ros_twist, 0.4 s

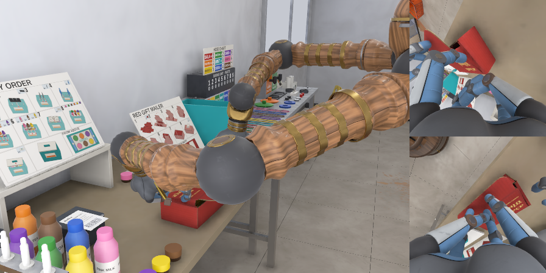R 575 49 891, 15 -1 -99, 99 -5 15, 0, tips 0 27 161, 32 6 190, -1 35 190, -30 2 189. L 712 185 867, -2 -66 -75, -13 75 -65, 0, tips 0 -35 116, 47 0 179, 0 6 140, -48 0 179. Base. Camera 160 1099 1377, 41 -87 -29, -90 -43 0

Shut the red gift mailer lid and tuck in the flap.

right_twist: {linear: {x: -0.006, y: 0.002, z: -0.021}, angular: {x: 0.00, y: -0.03, z: 0.00}}
right_gripper: {position: 0.000}
right_thumb: {thumb_x: 0.000, thumb_y: 0.000, thumb_z: 0.001}
right_index: {index_x: 0.000, index_y: 0.001, index_z: 0.000}
right_middle: {middle_x: 0.000, middle_y: 0.003, middle_z: 0.001}
right_ring: {ring_x: 0.002, ring_y: 0.002, ring_z: 0.001}
left_twist: {linear: {x: 0.009, y: 0.004, z: 0.005}, angular: {x: 0.05, y: 0.04, z: 0.07}}
left_gripper: {position: 0.000}
left_thumb: {thumb_x: 0.000, thumb_y: 0.001, thumb_z: 0.000}
left_index: {index_x: 0.000, index_y: 0.000, index_z: 0.000}
left_middle: {middle_x: 0.000, middle_y: 0.000, middle_z: 0.000}
left_ring: {ring_x: 0.000, ring_y: 0.000, ring_z: 0.000}
cmd_vel: {linear: {x: 0.000, y: 0.000}, angular: {z: 0.000}}
